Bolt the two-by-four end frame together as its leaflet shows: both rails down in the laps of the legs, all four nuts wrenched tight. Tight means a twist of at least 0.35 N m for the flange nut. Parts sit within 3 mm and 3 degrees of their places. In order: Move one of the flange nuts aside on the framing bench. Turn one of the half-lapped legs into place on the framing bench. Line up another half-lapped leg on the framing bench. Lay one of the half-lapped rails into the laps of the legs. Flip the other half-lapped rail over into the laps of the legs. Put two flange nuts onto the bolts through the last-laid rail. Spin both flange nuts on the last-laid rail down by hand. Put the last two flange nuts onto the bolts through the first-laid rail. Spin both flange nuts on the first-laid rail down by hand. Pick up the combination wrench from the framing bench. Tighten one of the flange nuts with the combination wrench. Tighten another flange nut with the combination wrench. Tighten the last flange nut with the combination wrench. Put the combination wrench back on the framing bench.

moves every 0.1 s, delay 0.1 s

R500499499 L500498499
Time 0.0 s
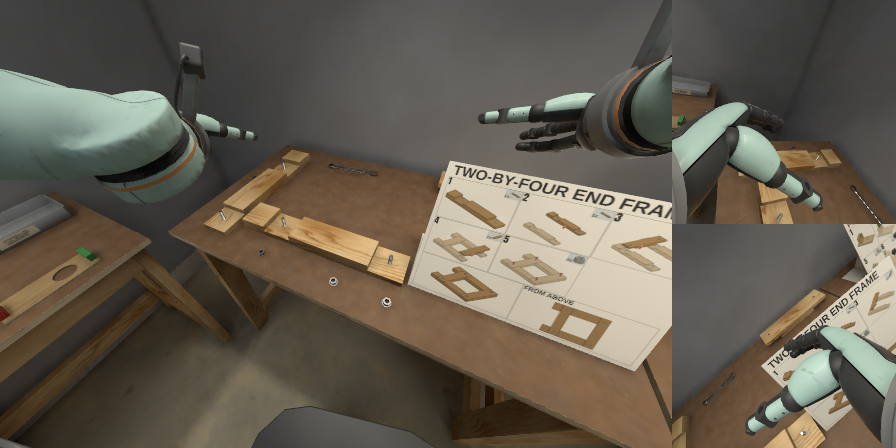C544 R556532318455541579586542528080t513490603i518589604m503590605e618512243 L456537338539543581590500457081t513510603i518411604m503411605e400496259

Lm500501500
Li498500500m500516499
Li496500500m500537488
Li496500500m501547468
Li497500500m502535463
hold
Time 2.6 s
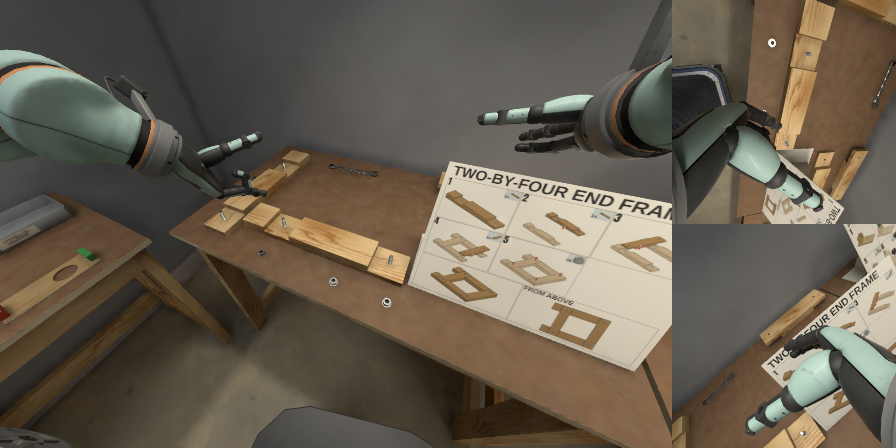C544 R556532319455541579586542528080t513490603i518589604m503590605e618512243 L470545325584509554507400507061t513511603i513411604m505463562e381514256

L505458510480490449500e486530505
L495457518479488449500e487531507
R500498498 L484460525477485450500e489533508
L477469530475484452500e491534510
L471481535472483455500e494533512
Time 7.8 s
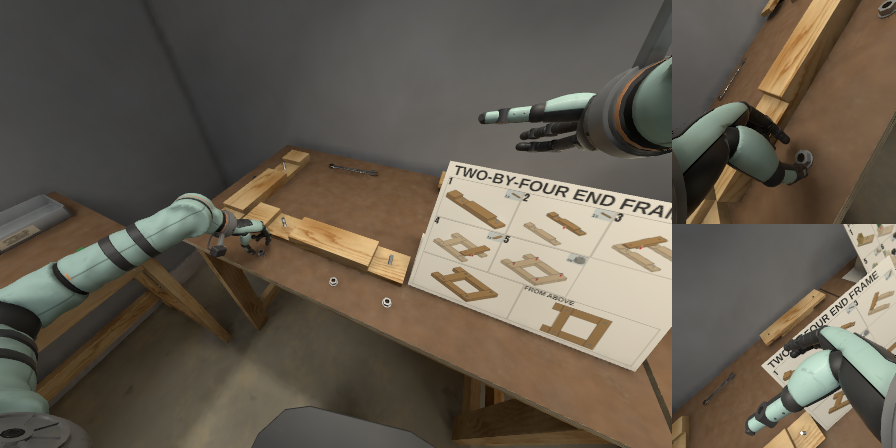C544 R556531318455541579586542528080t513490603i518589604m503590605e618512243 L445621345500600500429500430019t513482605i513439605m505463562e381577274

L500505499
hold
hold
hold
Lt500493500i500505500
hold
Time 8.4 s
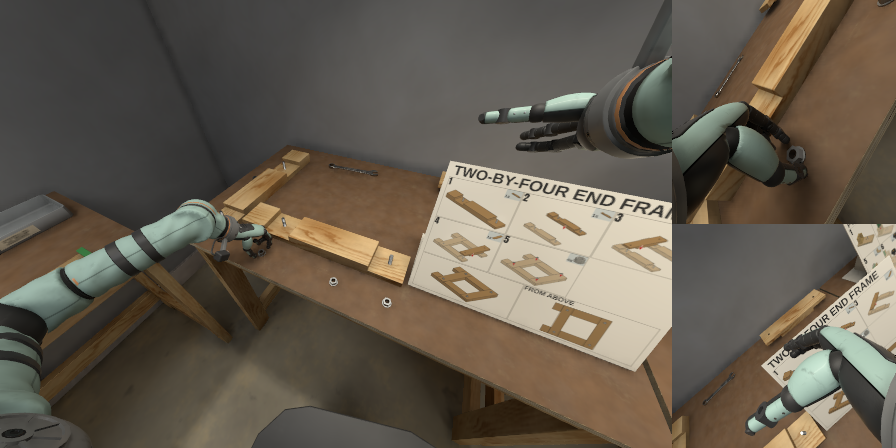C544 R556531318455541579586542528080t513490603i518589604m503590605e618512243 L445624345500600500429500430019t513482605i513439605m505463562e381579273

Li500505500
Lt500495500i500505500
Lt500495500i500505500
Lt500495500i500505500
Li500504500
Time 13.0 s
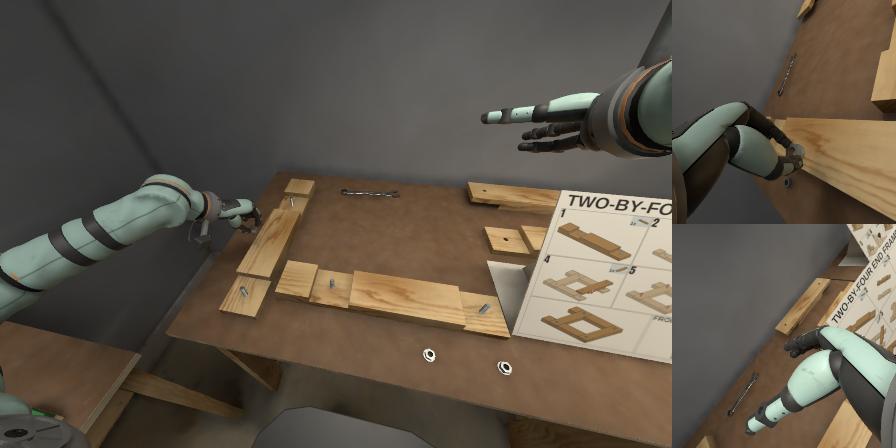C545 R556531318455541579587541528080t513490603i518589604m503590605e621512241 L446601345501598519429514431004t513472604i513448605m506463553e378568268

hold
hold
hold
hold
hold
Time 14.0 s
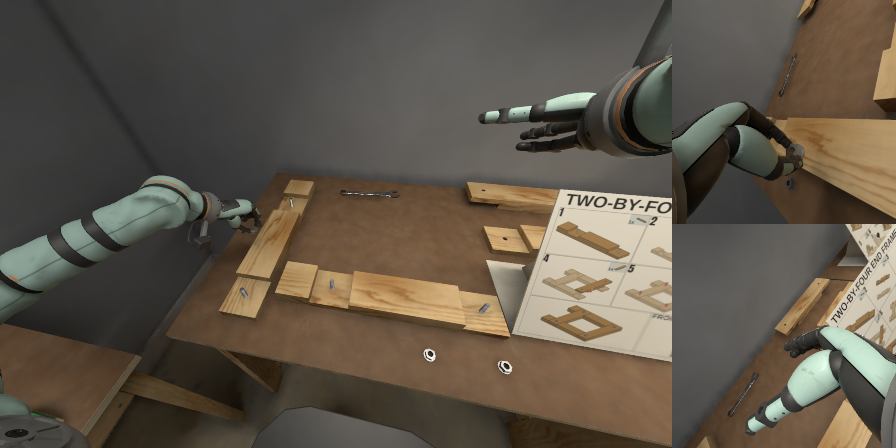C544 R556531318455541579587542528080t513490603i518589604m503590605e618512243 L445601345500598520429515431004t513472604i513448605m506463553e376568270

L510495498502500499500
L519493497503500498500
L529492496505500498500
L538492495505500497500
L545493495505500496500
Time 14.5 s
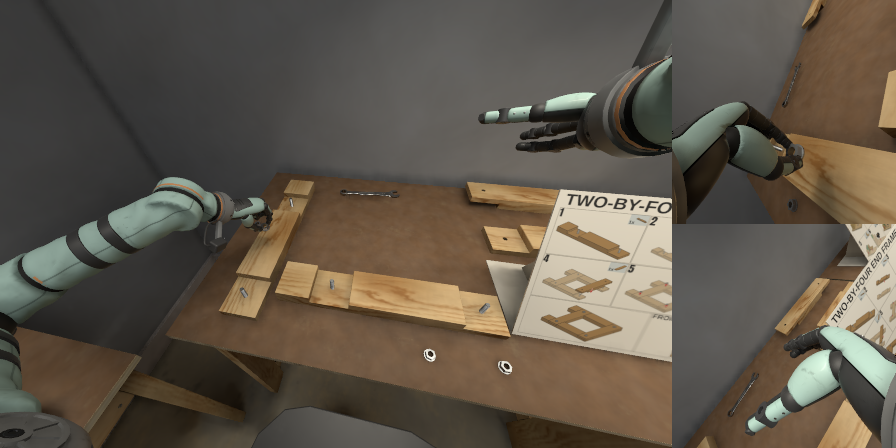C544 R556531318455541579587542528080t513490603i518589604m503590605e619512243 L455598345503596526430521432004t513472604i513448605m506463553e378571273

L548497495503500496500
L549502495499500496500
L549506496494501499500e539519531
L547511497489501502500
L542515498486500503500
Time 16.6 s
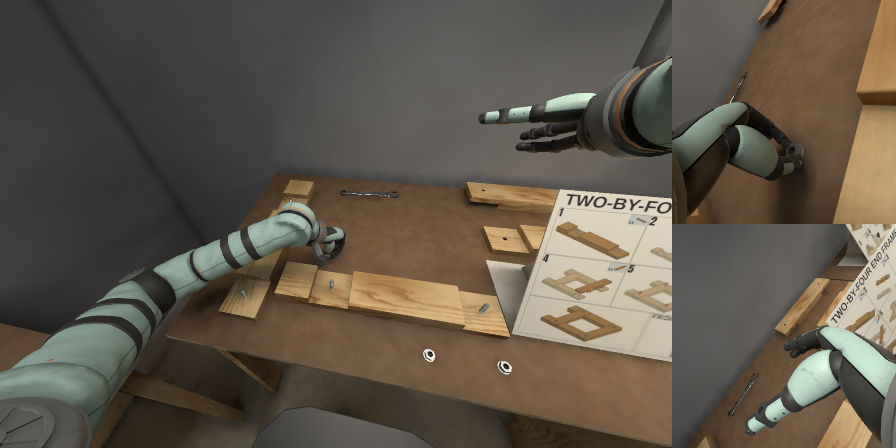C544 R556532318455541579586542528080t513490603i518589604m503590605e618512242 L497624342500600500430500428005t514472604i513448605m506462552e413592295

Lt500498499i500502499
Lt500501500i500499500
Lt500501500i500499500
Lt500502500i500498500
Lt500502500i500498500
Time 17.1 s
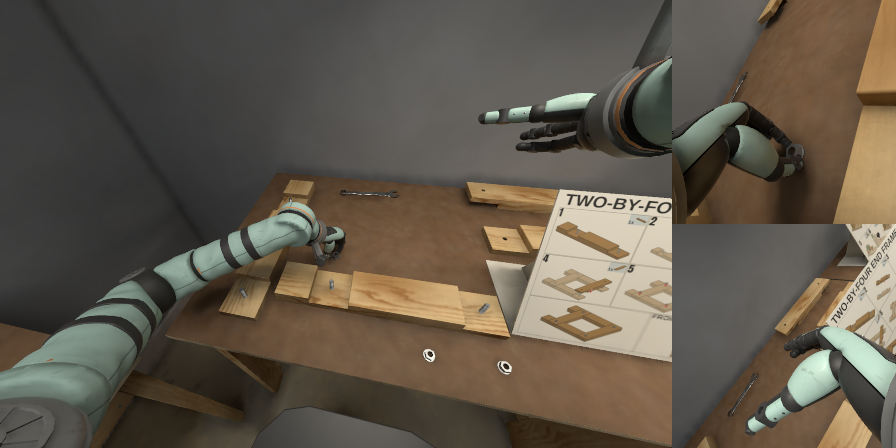C544 R556532318455541579586542528080t513490603i518589604m503590605e618512242 L497624342500600500430500428008t514474604i513446605m506462552e413592295

Lt500506500i500495500m500500502
Lt500506500i500495500m500501505
Lt499505500i500496500
Lt499503500m500500505
Lm500500505
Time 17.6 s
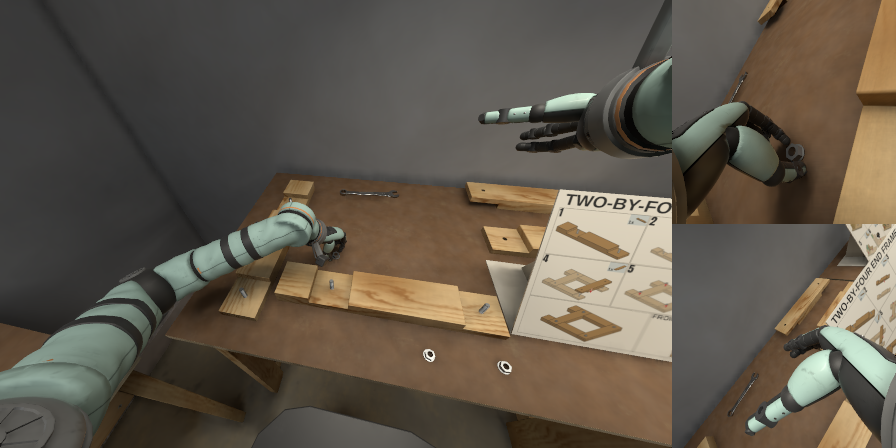C544 R556532318455541579586542528080t513490603i518589604m503590605e618512242 L497624342500600500430500428016t513481604i513440605m506463557e413592295

hold
Lm500501503
Lm500500501
Lm500500501
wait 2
L500495499
L500490499
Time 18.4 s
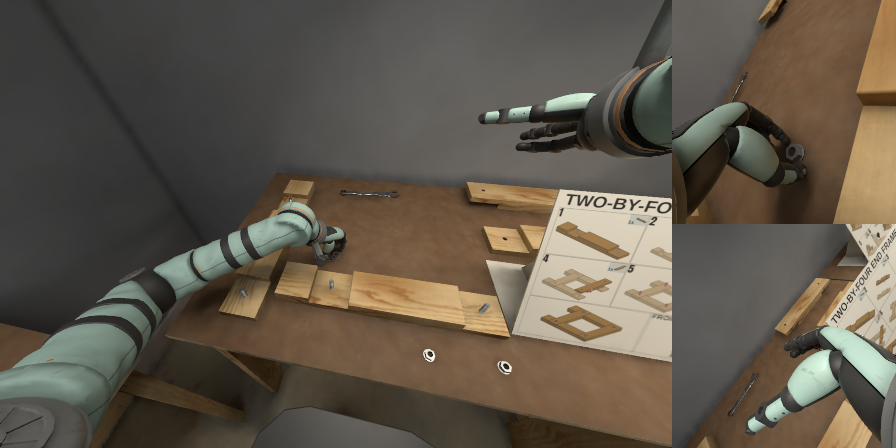C544 R556532318455541579586542528080t513490603i518589604m503590605e618512242 L497624342500600500430500428017t513482604i513440605m506463562e413592295

L500483499
L500475499
L499468499
L499464499
L500467499e503484509
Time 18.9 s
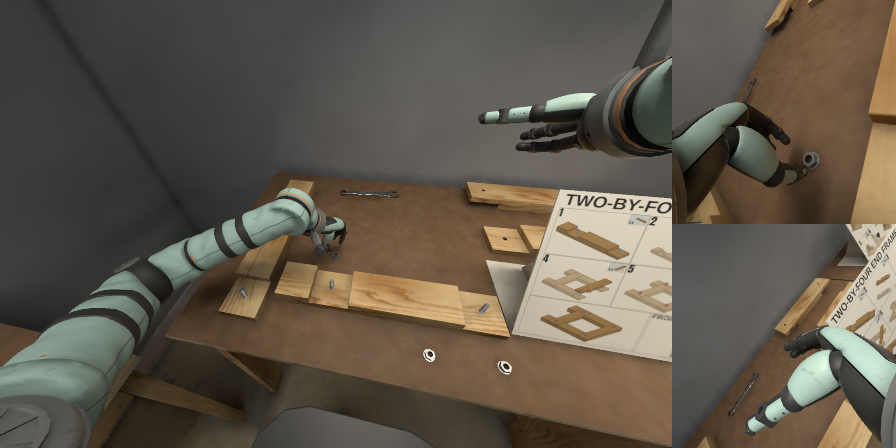C544 R556532318455541579586542528080t513490603i518589604m503590605e618512242 L497616341500600501430500428018t513482604i513440605m506463562e413586299

L500473499e503488508
L500480499e502490506
L500487499
hold
hold
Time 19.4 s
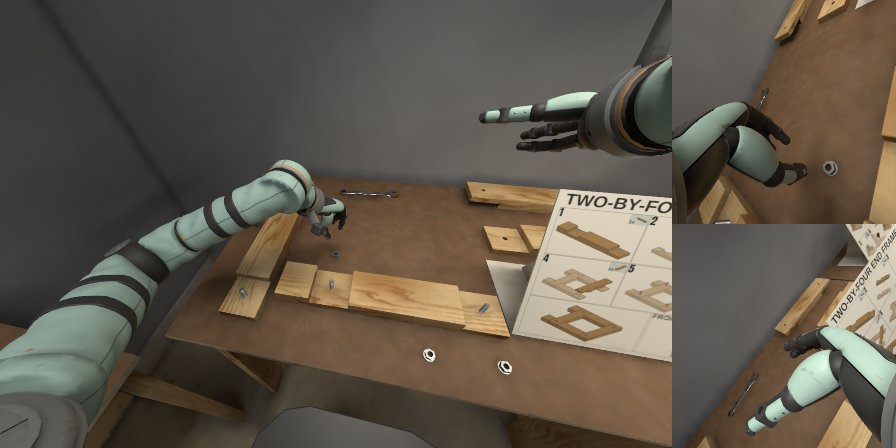C544 R556531318455541579586542528080t513490603i518589604m503590605e618512242 L497601341500600501430500428018t513482604i513440605m506463562e413579302

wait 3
L499498499
hold
L499499499
hold
hold
Li500499500
Lt500506501i500492500m499499504
Lt499522500i500476497m498490520
Lt498537494i503461490m497461534
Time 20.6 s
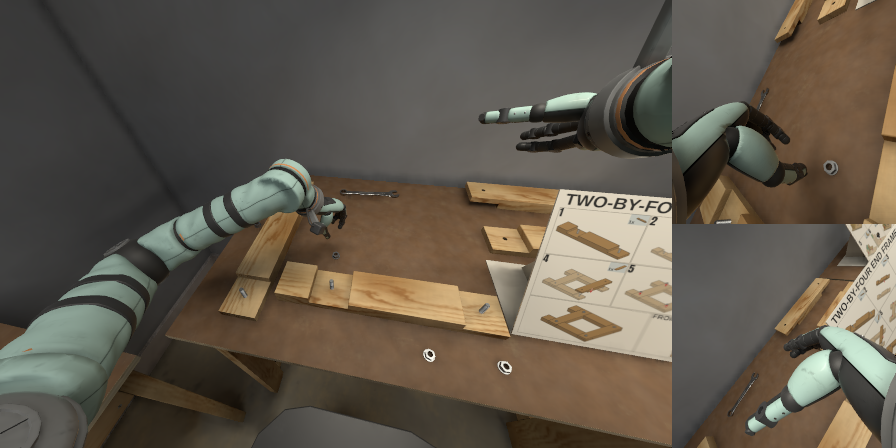C544 R556531318455541579586542528080t513490603i518589604m503590605e618512242 L497601341500600500430500428020t513483605i513438605m505463563e413579302

Lt499539488i504464488m498434525
Lt499529485i505473487m500436507
Lt500515489
Lt502506494
Lt502503497i500498498
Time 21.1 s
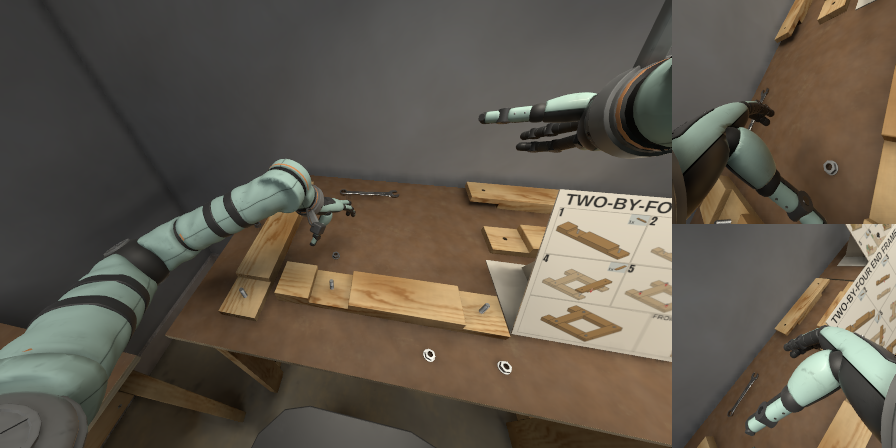C544 R556531318455541579586542528080t513490603i518589604m503590605e618512242 L497601341500600500430500428081t511528592i518392591m503393593e413579302

Lt501502498
L500498499e497488503
Le492476505
Le492472505
Le494476504
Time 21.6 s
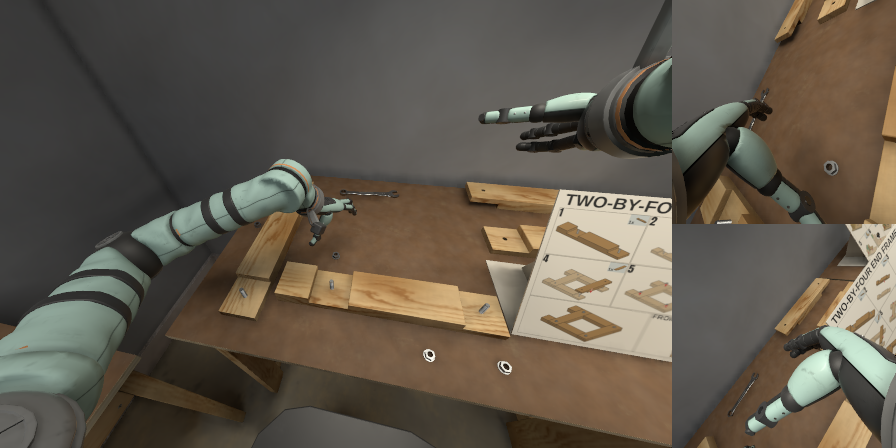C544 R556532318455541579586542528080t513490603i518589604m503590605e618512242 L497601342500600501430500428081t513531589i518390590m504389591e411574303

hold
hold
hold
L502497495501499498500t500496503i500504503m500504503
L506494490504496496500t500497502i500502502m500501501
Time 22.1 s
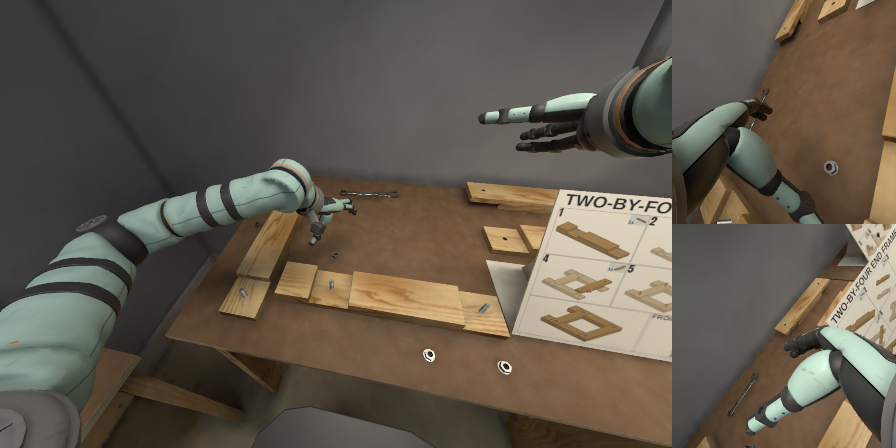C544 R556532318455541579586542528080t513490603i518589604m503590605e618512242 L497601342500600501430500428081t513531589i518390590m504389591e410568304

L511491482507492494500t500499502m500502502
L516489474509489491500
L522490467508486489500t500497502i500503502m500502501
L526493463505484489500t500499500i500501500m500501500
L529499461498483491500t500498501i500502502m500501501
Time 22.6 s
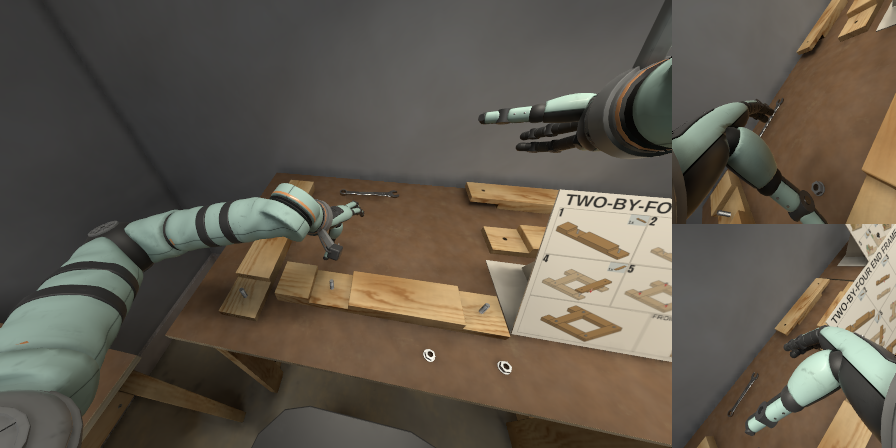C544 R556532318455541579586542528080t513490603i518589604m503590605e618512242 L505597331513598514445519419081t513529592i518393592m504392593e413572305

L530505462491483493500t500501500i500500501
L527513465487484495500t500500501i500501501
L523519470485486496500t500501500i500500499
L517520477486490497500i500500499
L511518484490494498500i500499500
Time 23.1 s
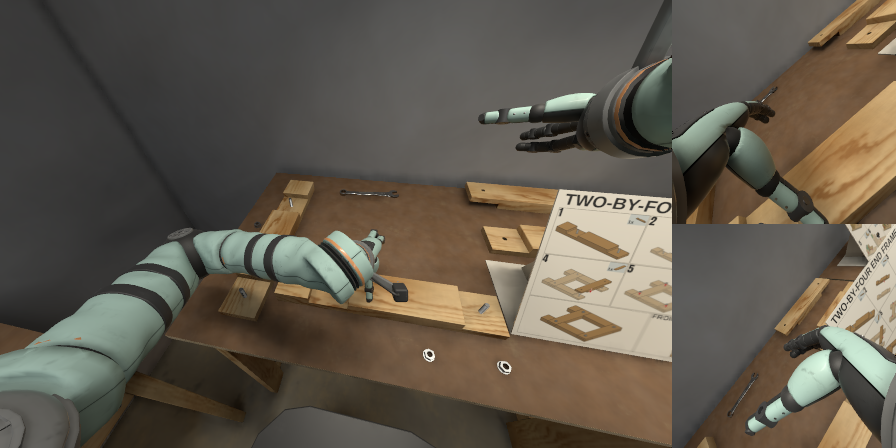C544 R556532318455541579586542528080t513490603i518589604m503590605e618512242 L520602311522598504475510404081t513528593i518394593m504393594e435580308

L505513491494497499500
L501508496
L499504498
hold
L499498500
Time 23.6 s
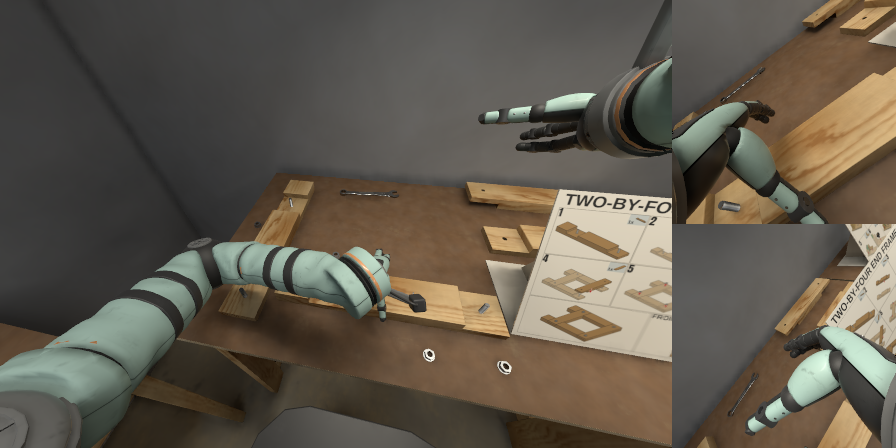C544 R556532318455541579586542528080t513490603i518589604m503590605e618512242 L523609307523597495480500402081t513528593i518393593m504393594e439585306

hold
hold
hold
L499502499
L499506499
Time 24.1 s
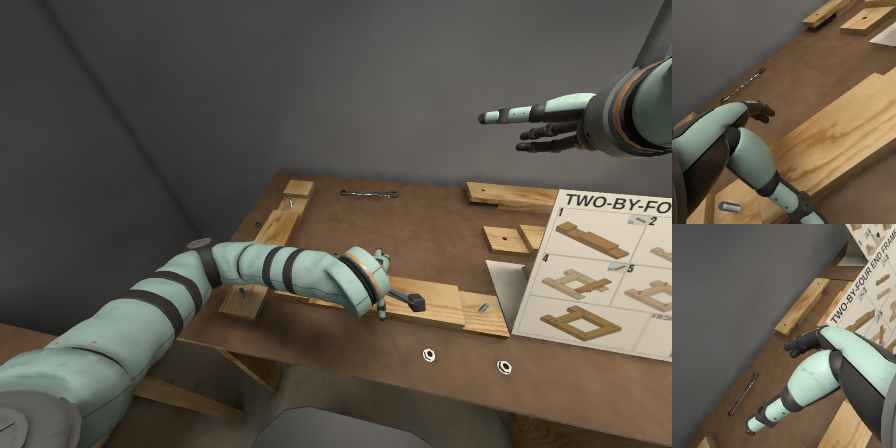C544 R556532318455541579586542528080t513490603i518589604m503590605e618512242 L523609307523597495480500402081t513528593i518393593m504393594e439585306

L498512499
L498517500
L498518500
L499516500
L499511499500499499500
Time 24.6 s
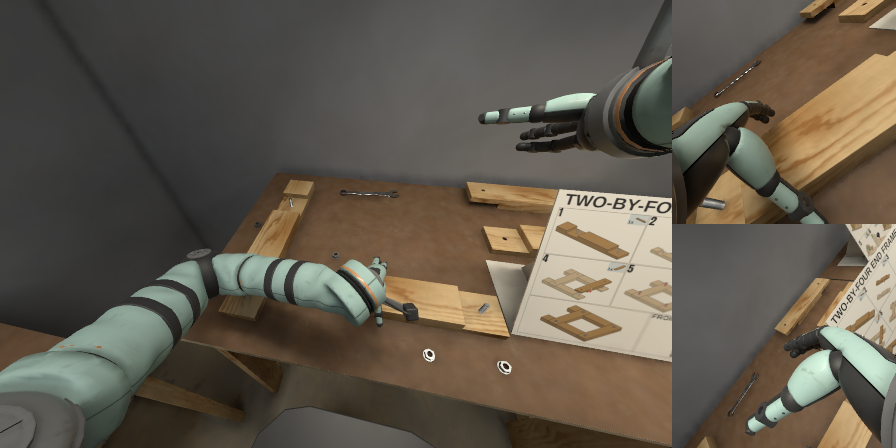C544 R556532318455541579586542528080t513490603i518589604m503590605e618512242 L523617307523597495480500402081t513528593i518393593m504393594e437590304

L499506499
L499502499500500500500
hold
hold
Lt500497502i500506504m500503502
Lt500495503i500508505m500505504
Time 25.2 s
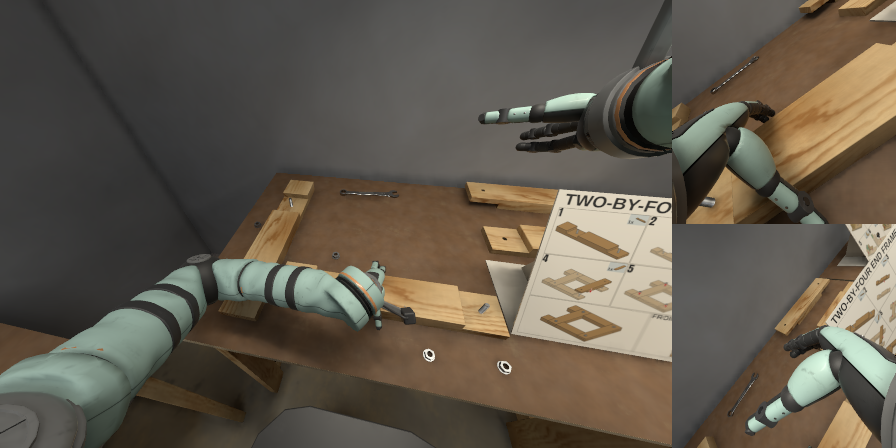C544 R556532318455541579586542528080t513490603i518589604m503590605e618512243 L523621307524597495481500402081t513528593i518394593m504393594e436592302

Li500507505m500505504
Lt500497502i500506504m500505504
Li500505503m500505503
Lt500498501i500501500m500506503
Lt500497502m500505503
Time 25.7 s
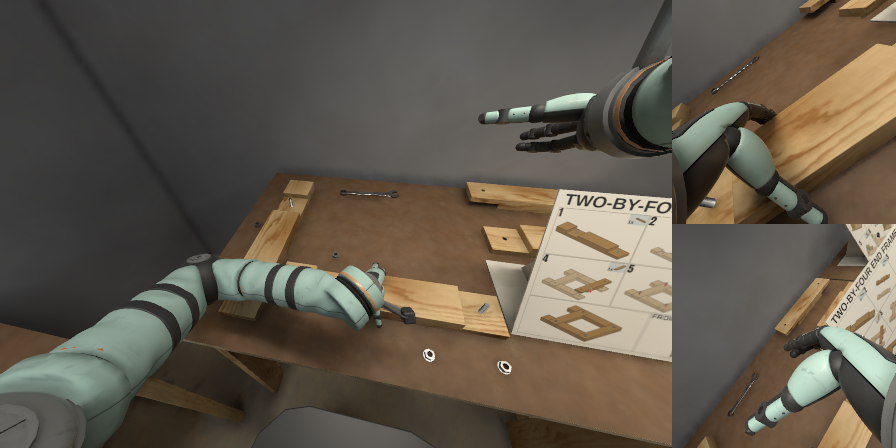C544 R556532318455541579586542528080t513490603i518589604m503590605e618512242 L523621307524597495481500402081t513523596i518402599m504401600e436592302

Lt500496503m500505503
Lt500496502m500500501
Lt500496502m500499499
Lt500497502i500499500
Lt500498502
Lt500498501
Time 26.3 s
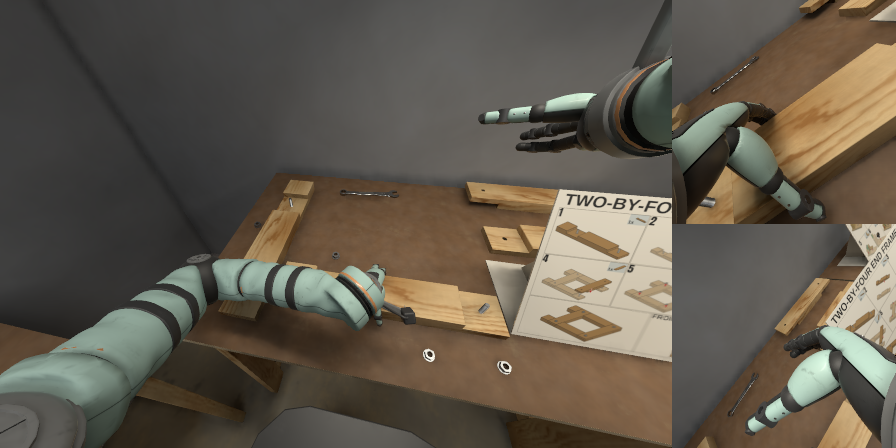C544 R556532318455541579586542528080t513490603i518589604m503590605e618512242 L523621307524597495481500402081t513517600i518401598m504403601e436592302

Lt500496502i500501500
Lt500494503
hold
Lt500494502
hold
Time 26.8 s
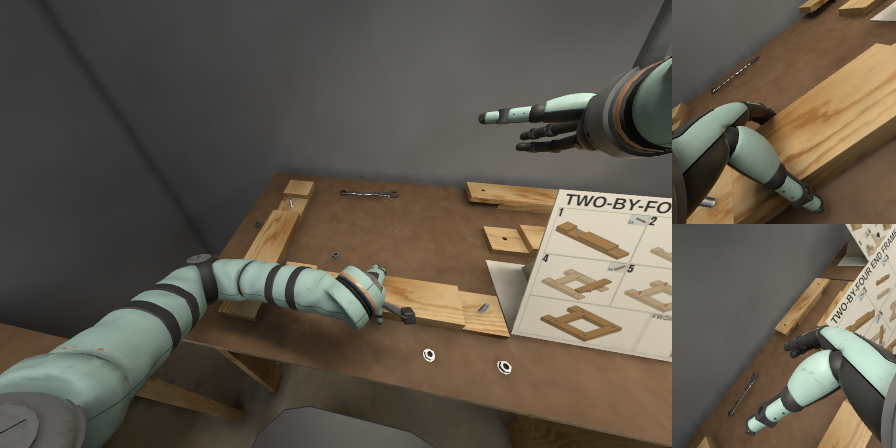C544 R556532318455541579586542528080t513490603i518589604m503590605e618512242 L523621307524597495481500402081t513511603i518401598m504402601e436592302

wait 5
Lt500497501i500503502m500503501
Lt501482503i500512505m500508502
Lt501466501i499520506m500513502
Lt501463499i499522505m500513502
Lt501467499i499521505m500514502
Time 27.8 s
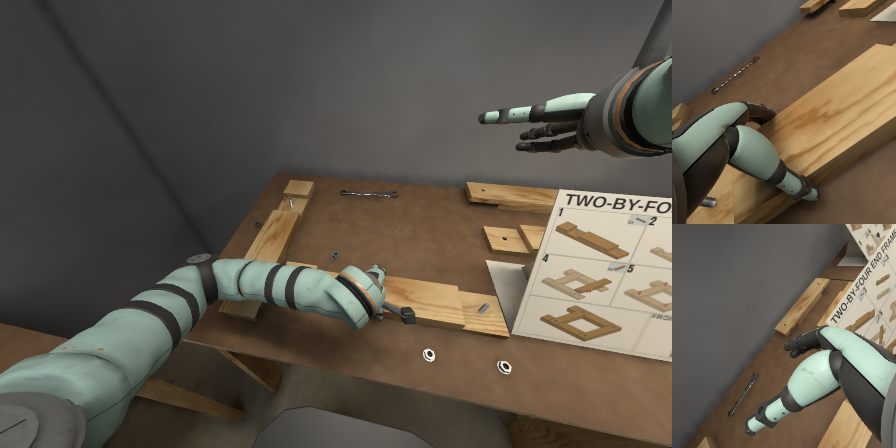C544 R556532318455541579586542528080t513490603i518589604m503590605e618512243 L523621307524597495481500402081t513504605i518403599m504404601e436592302

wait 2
L499495499
L498490499
L497481500
L496473500
L494465500501501500500e499479511
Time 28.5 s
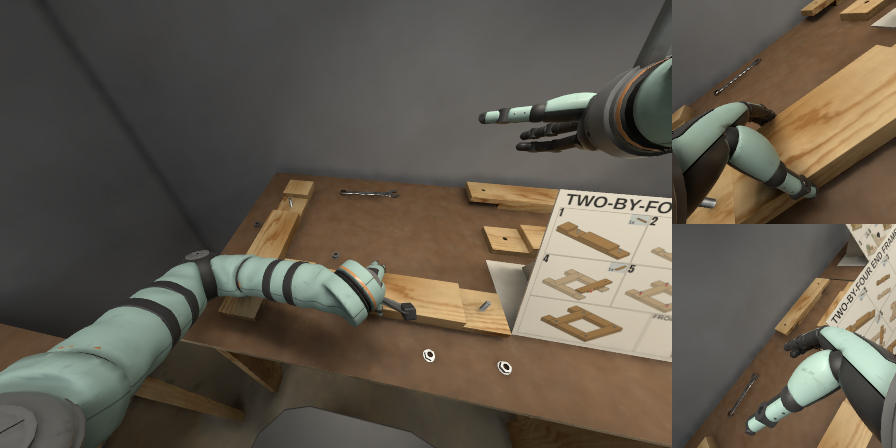C544 R556532318455541579586542528080t513490603i518589604m503590605e618512242 L522616307524597495481500402081t513502605i517405600m503405602e436590303

L493462502501504500500e496476512
L495465505500508500500e492480509
L496471509500511500500e488485505
L497476512500515500500e486491501
L498481513501519500500e485497499
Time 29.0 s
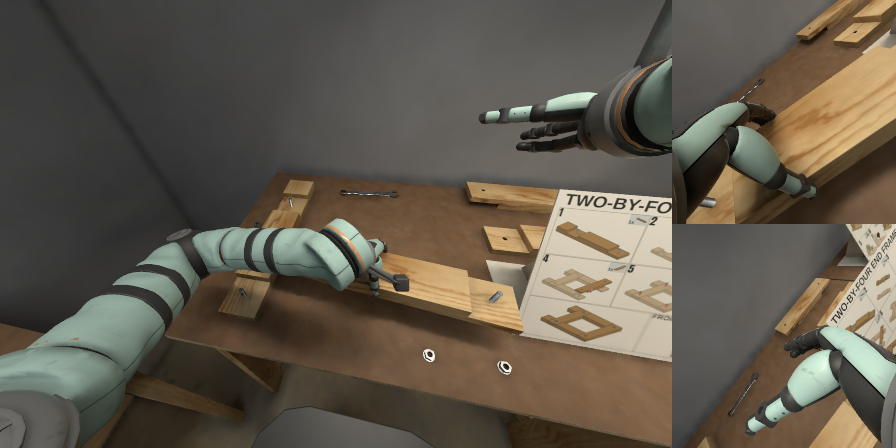C544 R556532318455541579586542528080t513490603i518589604m503590605e618512242 L520600311523597492467500406081t513502605i517405600m503405602e433580307

L500485514501521499500e487500498
L503488514501521499500t500467499e492501499
L504490514501521499500e497501499
L505491514500522500500e501501500
L506492514500522500500e505500501
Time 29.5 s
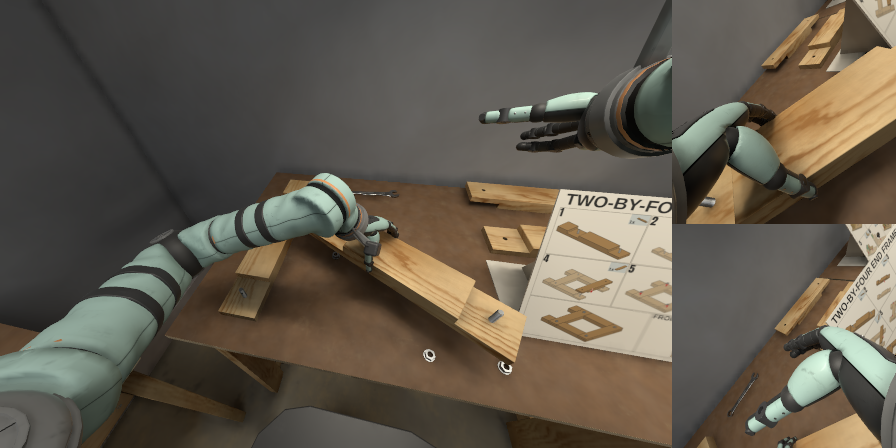C544 R556531318455541579586542528080t513490603i518589604m503590605e618512242 L521595318517597483432499426081t512502605i517405600m503405602e428579307

L507494513501521499500e508501501
L507497513501521499500e510501502
L506498513501522499500
L505499513501522499500
L504500513501521500500
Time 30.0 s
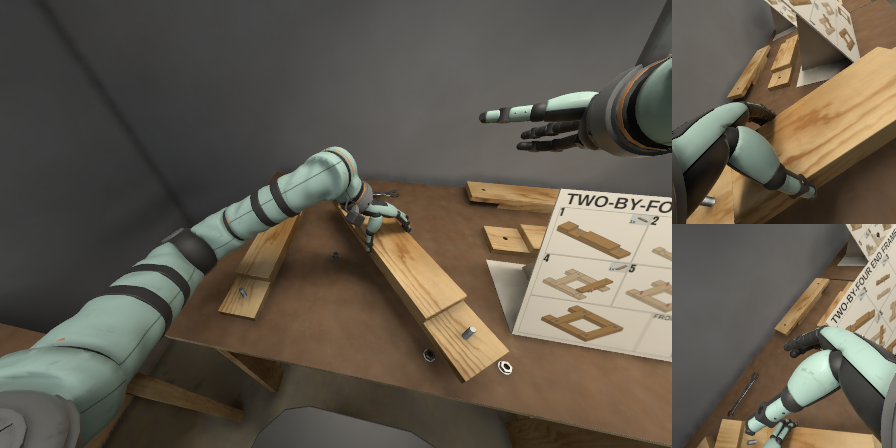C545 R556531318455541579586542528080t513490603i518589604m503590605e618512242 L525594326509597477408500461081t511501605i517405600m503405602e433579308

L503503513501521500500
L503505513501521499500
L502507513501520499500
L502508513501519500500
L501511510501517500500
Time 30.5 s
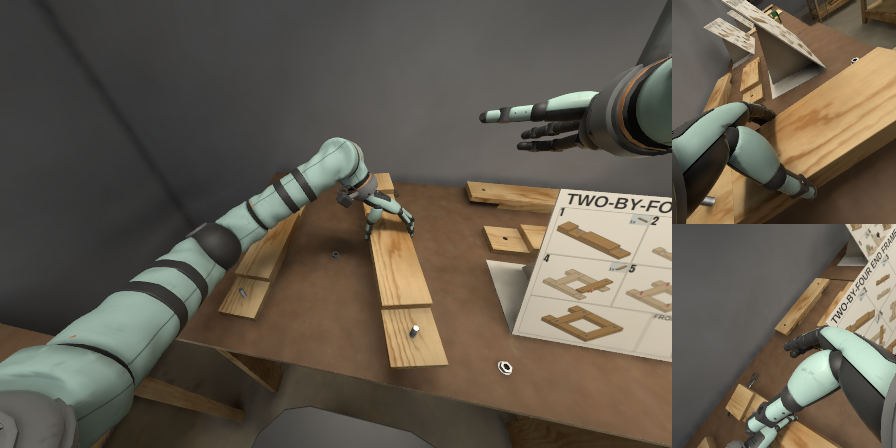C545 R556531318455541579586542528080t513490603i518589604m503590605e618512242 L527599334500597475400500501081t511501605i517405600m503405602e444578309

L501515507502513500500
L500519504501508500500t503468499i500519505m500515502
L499520502501504500500
L499519500
L499515499
